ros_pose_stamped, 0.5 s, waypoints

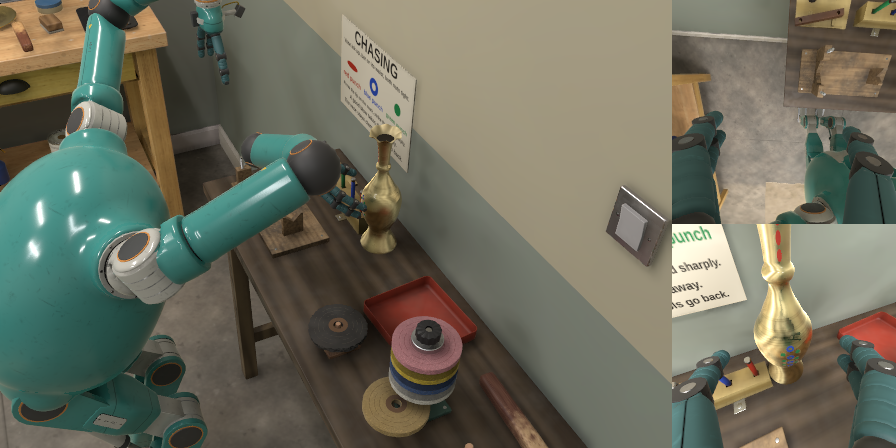R 570 -60 159, 81 -29 -50, -34 -94 -1, 121, tips 0 -70 146, 12 69 147, -12 69 147. L 391 322 324, 0 0 -100, 0 -100 0, 126, tips 0 75 145, 12 -74 147, -12 -74 147. Base. Camera 3 -1144 1092, 33 69 -64, 90 -43 1
right_pose: {position: {x: 0.5699, y: -0.0596, z: 0.1586}, orientation: {x: 0.853, y: -0.152, z: 0.493, w: 0.085}}
right_gripper: {position: 0.1214}
right_thumb: {thumb_x: 0.0000, thumb_y: -0.0700, thumb_z: 0.1456}
right_index: {index_x: 0.0115, index_y: 0.0685, index_z: 0.1467}
right_middle: {middle_x: -0.0115, middle_y: 0.0685, middle_z: 0.1467}
left_pose: {position: {x: 0.3913, y: 0.3219, z: 0.3243}, orientation: {x: 1.000, y: 0.000, z: 0.000, w: 0.000}}
left_gripper: {position: 0.1261}
left_thumb: {thumb_x: 0.0000, thumb_y: 0.0751, thumb_z: 0.1454}
left_index: {index_x: 0.0115, index_y: -0.0741, index_z: 0.1465}
left_middle: {middle_x: -0.0115, middle_y: -0.0741, middle_z: 0.1465}
base: {forward: 0.0000, left: 0.0000, turn_left: 0.000}

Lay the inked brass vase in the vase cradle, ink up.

right_pose: {position: {x: 0.5820, y: -0.0649, z: 0.1515}, orientation: {x: 0.854, y: -0.144, z: 0.493, w: 0.080}}
right_gripper: {position: 0.1098}
right_thumb: {thumb_x: 0.0000, thumb_y: -0.0600, thumb_z: 0.1477}
right_index: {index_x: 0.0115, index_y: 0.0615, index_z: 0.1488}
right_middle: {middle_x: -0.0115, middle_y: 0.0615, middle_z: 0.1488}
left_pose: {position: {x: 0.3914, y: 0.3217, z: 0.3245}, orientation: {x: 1.000, y: 0.000, z: 0.000, w: 0.000}}
